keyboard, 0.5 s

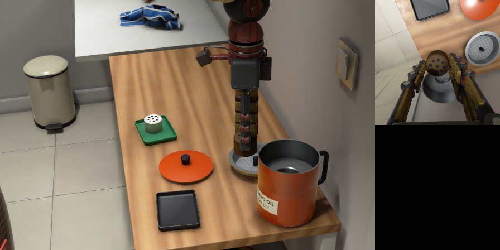R 93 614 951, 1 100 -1, 14 0 99, 46. Camera 816, -2 53 85, 100 4 0

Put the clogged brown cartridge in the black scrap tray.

> a102 f37 s2 x11
